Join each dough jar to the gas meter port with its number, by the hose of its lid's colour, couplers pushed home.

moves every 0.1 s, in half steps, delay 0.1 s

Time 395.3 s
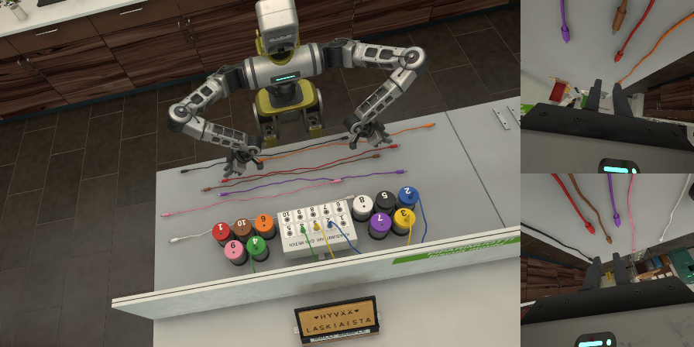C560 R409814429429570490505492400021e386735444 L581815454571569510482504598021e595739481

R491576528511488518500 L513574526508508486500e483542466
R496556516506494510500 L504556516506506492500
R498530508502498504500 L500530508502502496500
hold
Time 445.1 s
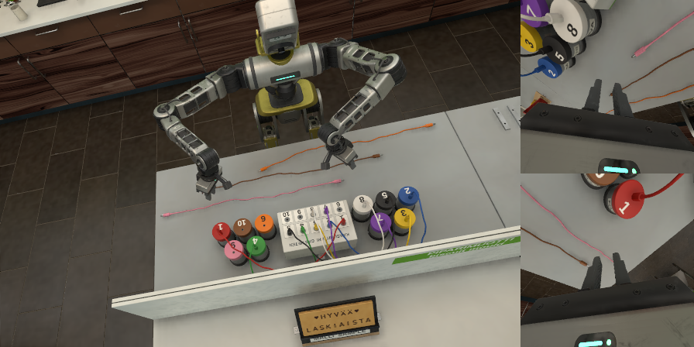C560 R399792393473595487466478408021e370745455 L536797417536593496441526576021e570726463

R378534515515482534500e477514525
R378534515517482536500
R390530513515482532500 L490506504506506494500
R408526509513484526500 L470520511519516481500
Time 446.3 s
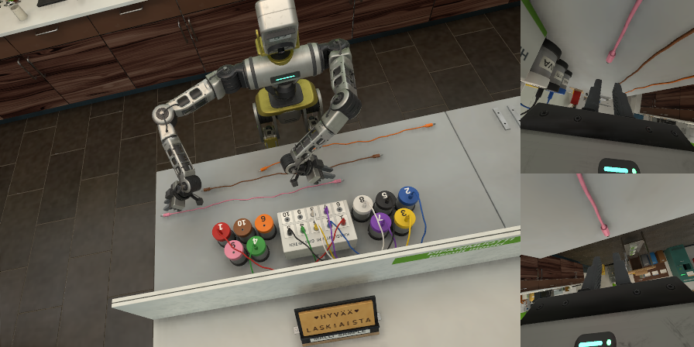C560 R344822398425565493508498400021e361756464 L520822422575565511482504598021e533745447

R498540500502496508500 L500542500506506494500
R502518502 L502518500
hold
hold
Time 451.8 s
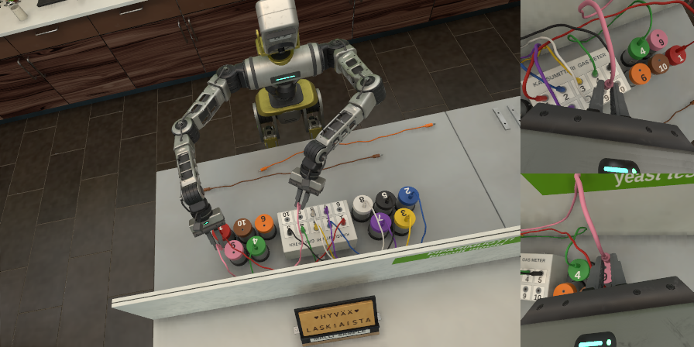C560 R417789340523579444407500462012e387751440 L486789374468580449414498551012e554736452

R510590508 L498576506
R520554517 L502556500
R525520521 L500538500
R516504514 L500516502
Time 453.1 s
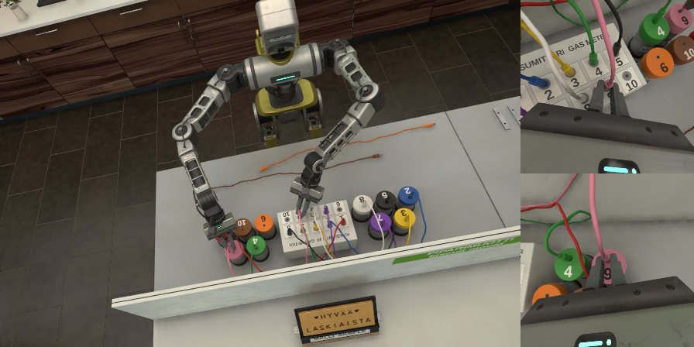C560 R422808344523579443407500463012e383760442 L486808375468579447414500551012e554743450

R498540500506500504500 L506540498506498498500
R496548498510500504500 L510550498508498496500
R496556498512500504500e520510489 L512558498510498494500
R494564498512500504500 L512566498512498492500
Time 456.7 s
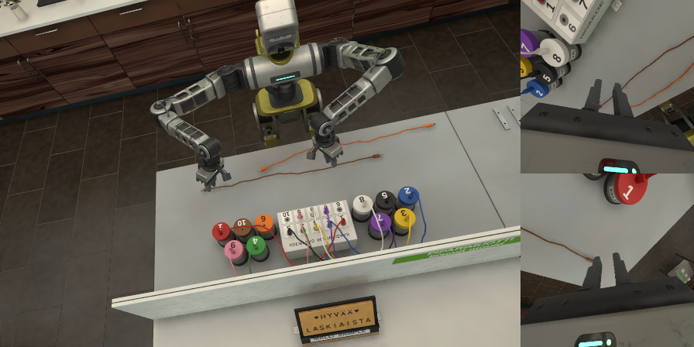C560 R402791402471594483457472414021e365746460 L521794420517598489444519581021e568721465

R487514520510492514500 L596532569527520461500e518500512
R489516522510490514500 L596530565525520461500e514500510
R481526535513484522500 L584528558523518465500e512502506
R473538547519478531500 L571528550521516469500e506508498
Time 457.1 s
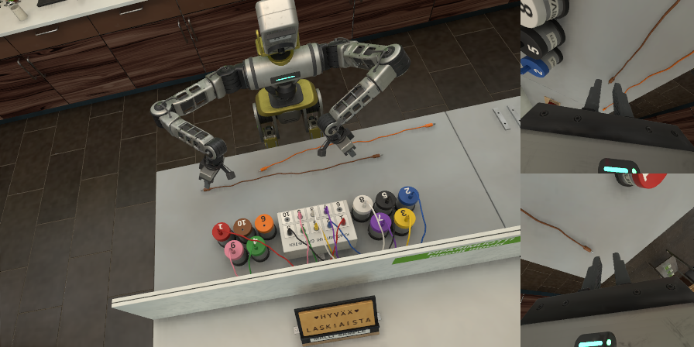C560 R399794407460591488469474409021e365746460 L541800434544590502463516591021e572721468

R468548555523474537500 L565532544519514471500e502512494
R468556555523472539500 L561540542519514473500e508532488
R471568551523472539500 L557552540519514473500e507548478
R475578543523474539500 L551566533517514472500
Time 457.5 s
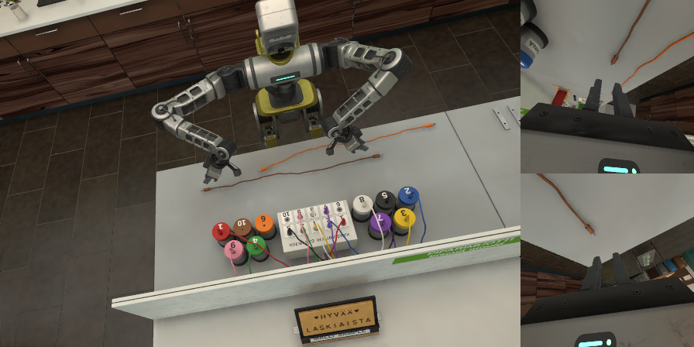C560 R392806419438578491494484401021e364749460 L555808444563577509476509597021e574725467

R481590531519478533500 L539580523515514474500
R485592522515482526500 L526584517513512478500e477574461
R492574512512488516500 L514570508508508484500e487574472
R498550504506494508500 L504550504506504492500
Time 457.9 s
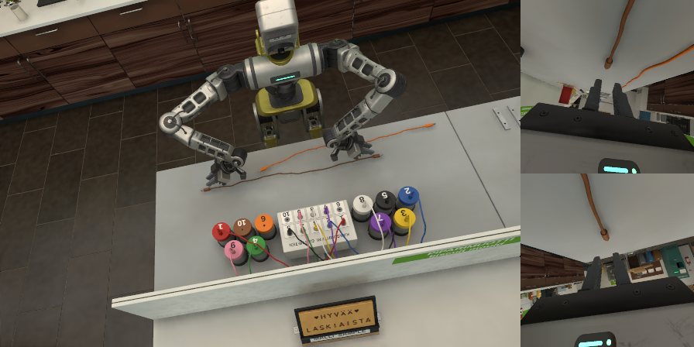C560 R387825425423563490512498401021e369757454 L563825449576564510486501599021e571738459

R500524502 L500524500
R500508500500498500500
L500500500
hold
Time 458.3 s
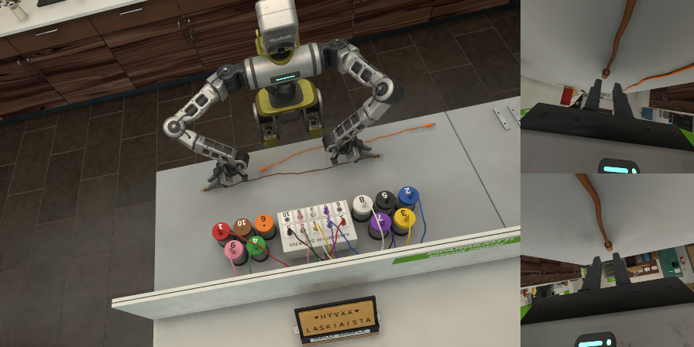C560 R387829426422561489514500401021e371760452 L563830449578562510487500599021e570745457

R496500498 L504502500
R488506492 L516506496
R478516489 L528514495e526518513
R476524489 L528524497500500498500e530530513
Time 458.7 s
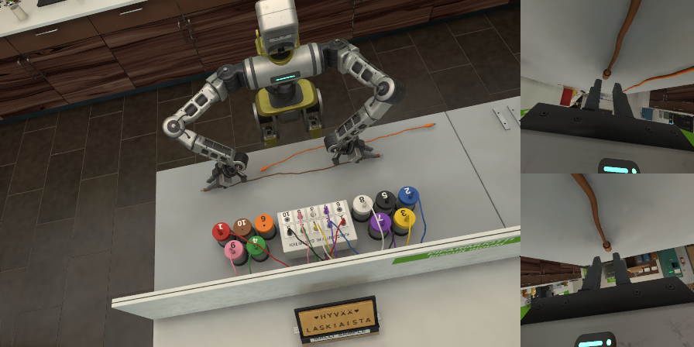C560 R386830424422561489514500401021e371760453 L566831449578562510487500599021e571745457

R480528493 L524528499e516526506
R486524496 L514524498e508514502
R492516498 L508516500
R498508500
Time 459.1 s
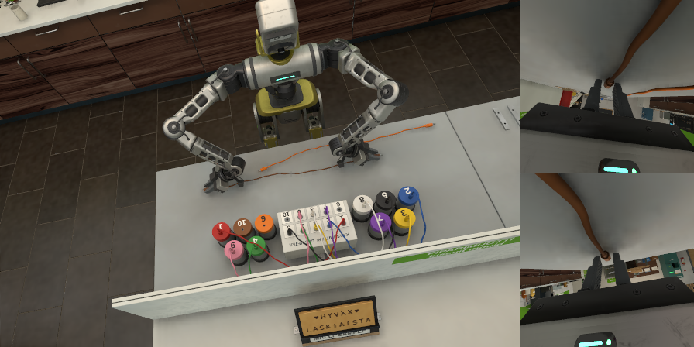C560 R382836423422561489514500401021e370761453 L570836448578561510487500599021e575750459

L500502500
hold
hold
R500498500500500500479 L500502500500500502479
hold
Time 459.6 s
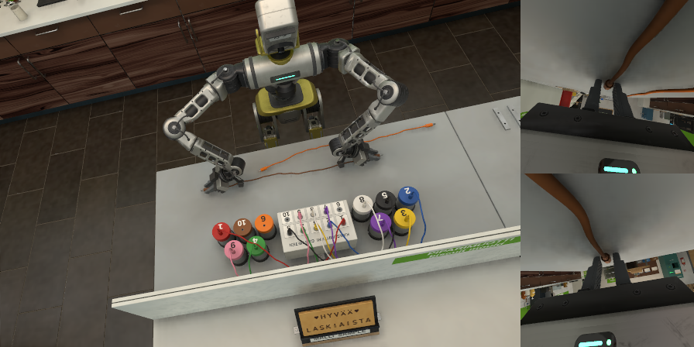C560 R382836423422561489514500401021e370761453 L570836448578561510487500599021e575751459

hold
L500502502500500500500
hold
hold
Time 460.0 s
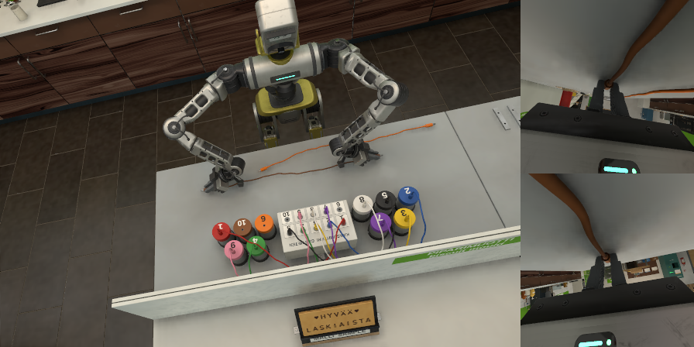C560 R382836423422561489514500401012e370761453 L570836448578561510487500599012e575751459

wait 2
R506478492498504494500 L496480494498498504500
R514452484494508490500 L488454486494494510500
R519426475490514482500 L481426473490490518500
R519408467487518476500 L475408463485486524500
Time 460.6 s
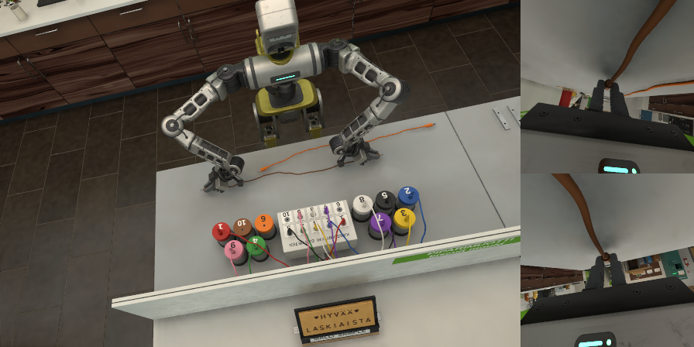C560 R383831421424564490511497401012e369759454 L569831447576564510485502599012e577747461

R517396458481524469500 L469400457479482527500
R513396456479528467500 L465400453477478529500
R507400456479530465500e485464522 L463400449475474531500e515450536
R503408454477530465500 L461402447473472533500
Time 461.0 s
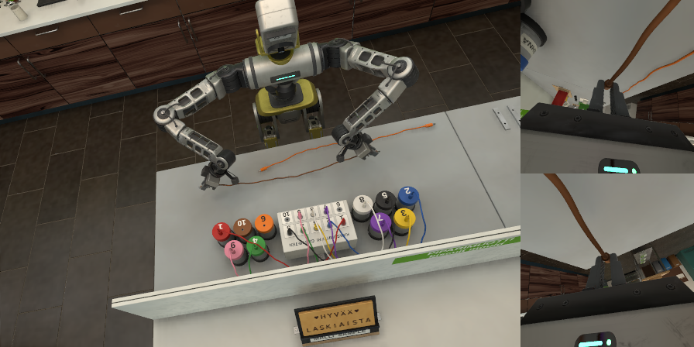C560 R387810413439579493492484402012e364752460 L563810438560579508471512595012e583735469

R503410454477530465500 L460402445471472535500
R505410454477530465500 L460402443471472535500
R505412450477530463500 L462408441473474535500
R508416444475530463500 L462416439473474533500e494476508
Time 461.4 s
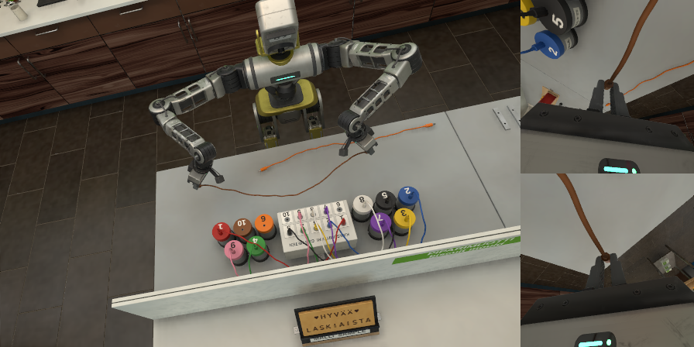C560 R388789403460591490464474410012e363746463 L554789426536593500447520583012e585727475

R512422434475532463500 L464424431473474531500
R516428426477532463500 L464432421473474533500
R520438417475530461500 L466444411473474533500
R525450407475530463500e533480467 L469454401473474533500
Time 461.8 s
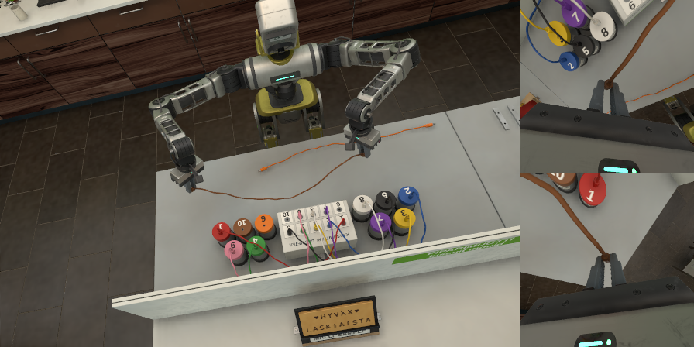C560 R391772389484597480436475427012e366741460 L546771411513598486427520566012e583724475

R531466395475532463500e541482459 L471466389471476533500
R537476387477530463500e551490451 L471478379471476531500
R541490385477528465500e558496446 L471490373473476531500
R543500387479526469500 L465498375477480529500
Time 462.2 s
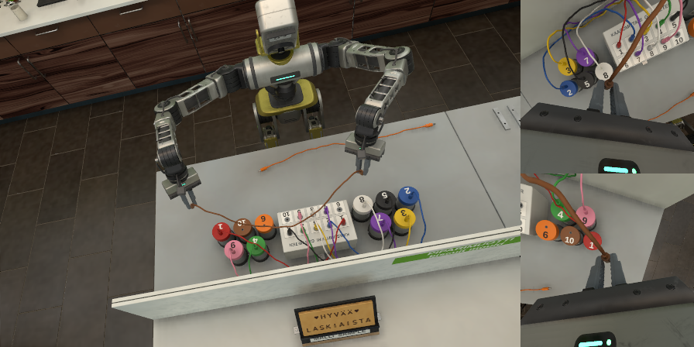C560 R398763367505594465416485448012e376738451 L540763387494594466412511547012e576725468

R555508405485522474500 L443504390481486525500
R564512432491516478500 L418508412485492524500e419522452
R565516470498508486500 L395512447494500518500
R560518504504502492500 L381514479500508510500
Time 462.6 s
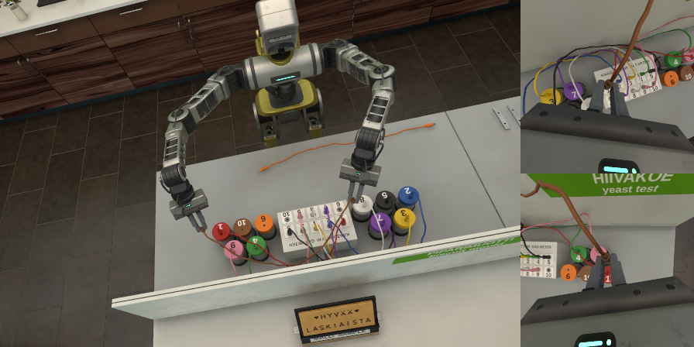C560 R409764347518587453407499464012e390739440 L528763363479586453407497536012e561731456

R540512515504498496500 L374518501506514506500
R522508513504496498500 L374518511508516504500
R518508512504496500500 L376518513508518502500
R525514519504496500500 L382520515506518502500
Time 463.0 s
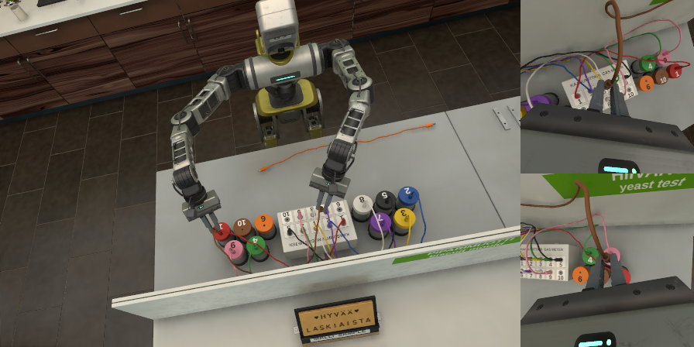C560 R419766348521587456407504464012e391740440 L501767361470586458411490544012e543735450

R533530533500496500500 L403530519500514502500e456508497
R541546547496494500500 L427542524492508500500
R539556551492496498500e443524532 L449550529488506500500
R525560545486498498500 L467558531484504500500
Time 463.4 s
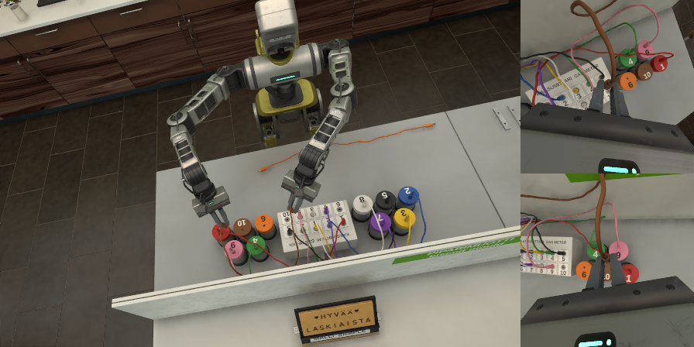C560 R426773355522587456408504461012e384744442 L479773365466586461415490552012e533737449

R513564540480498497500 L479564533480500497500
R507574534482498498500 L485572532480500497500
R505590522488498498500 L491590522488502500500e522516499
R504596510 L498598510496502500500
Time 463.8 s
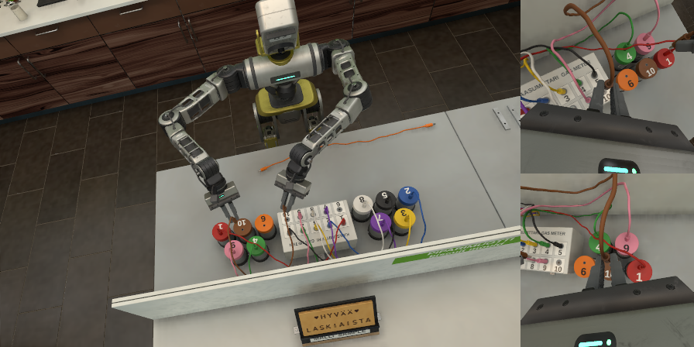C560 R429787364524581446408500460012e373751451 L474787372466580450416499554012e544738449

R500580502498500498500 L500580502
R500552502 L498552502
R500522502 L500524502
R500506500
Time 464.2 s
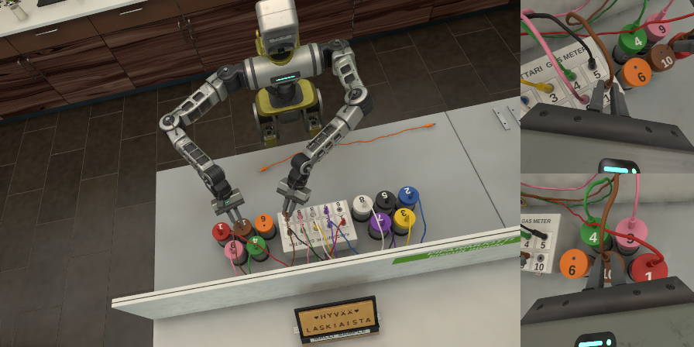C560 R430804365525579444409501459012e371757453 L473804373466579449417500555012e544745448

hold
hold
hold
hold
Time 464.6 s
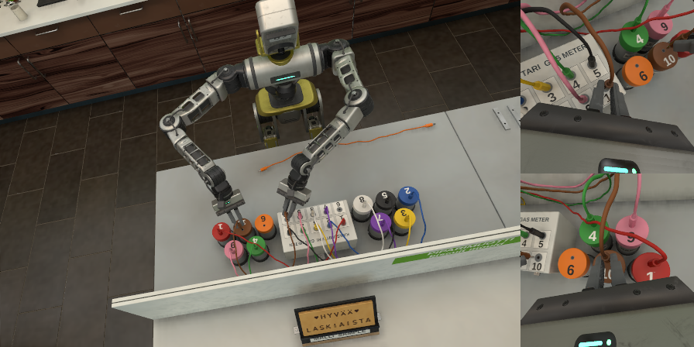C560 R430805366525579444409501459012e371758453 L473805373466579449417500555012e544745448

hold
R500508500500500502500 L500508500
R500516500 L500516498
R500518500 L500520498
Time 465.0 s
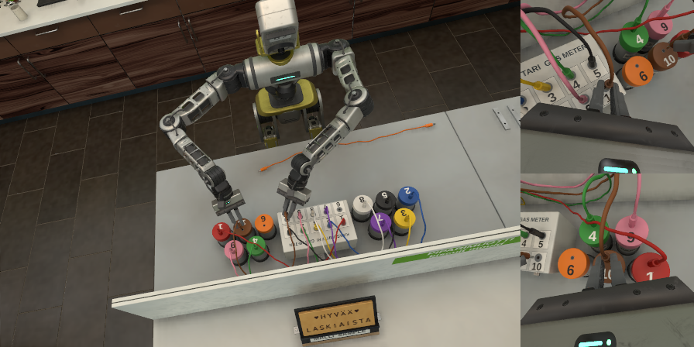C560 R430805365525579444409500459012e371758452 L473805373466579449417500555012e544745448

R500518500 L500520498
R500526500504500502500 L502526500502498498500
R496536500506500502500e506502494 L506536498506498496500
R496548500510500502500 L508548498508500496500
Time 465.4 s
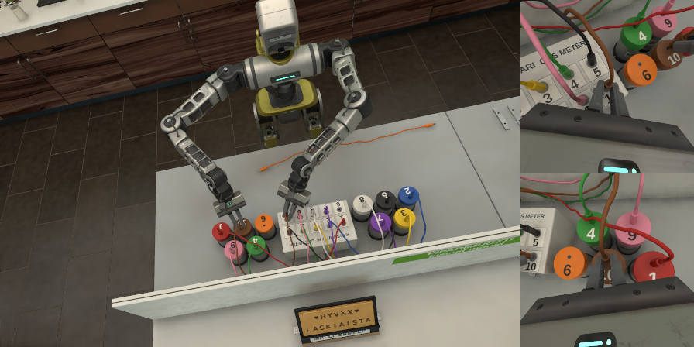C560 R430809365525579444409500459012e371759452 L473809373466579448416500555012e544748448

R494558500512500504500 L510554496508500494500
R492566500514500506500 L510566496510498492500
R492572500516502506500 L512570496514498490500
R492574500516502506500 L512566496
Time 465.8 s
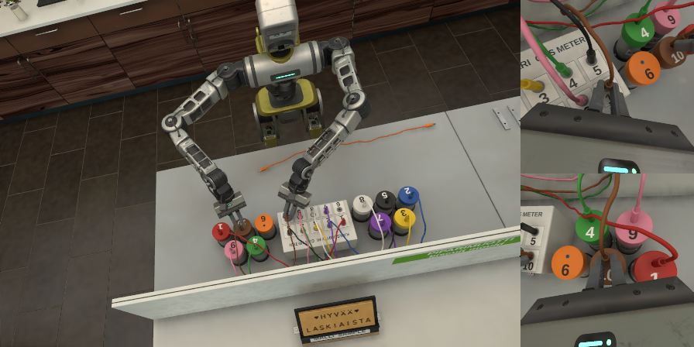C560 R430810365525579444409500459012e372759451 L473811373465578449417499555013e543750447

R492568500 L512562496
R494544500510500504500 L510546498508498492500
R496524500506500502500 L506526498504498494500e496492500
R498508502502500502500 L504510500502498496500
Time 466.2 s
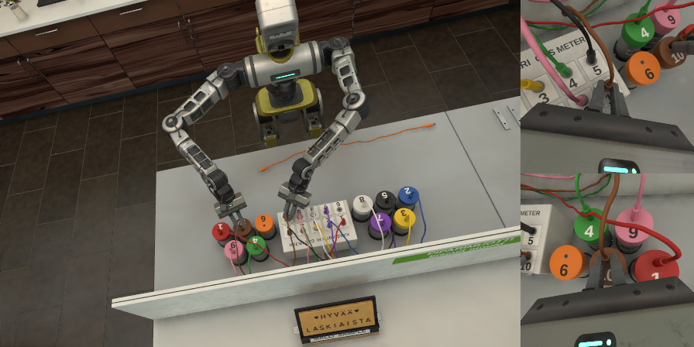C560 R430811365525579444409500459012e372760451 L473811373465578449417499555012e543750447

R500494502498500500500 L500496500500498496500
R500490502 L500492502
L500492502498500500500
hold
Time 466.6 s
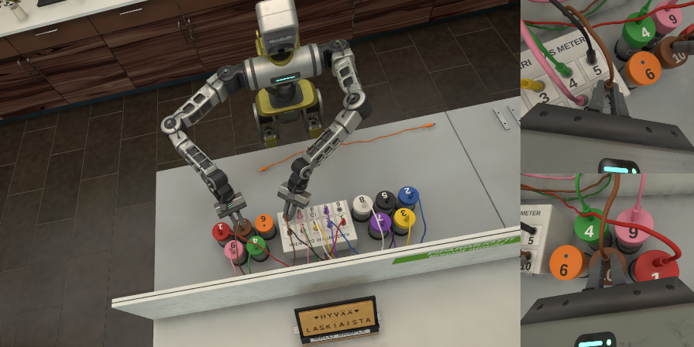C560 R430811365525579444409500459012e371760452 L473811373467579449416500555012e543748448

L502492502498500500500
hold
R500490502498500500510 L500492502498500500510
R500490502498500500509 L500492502498500500509
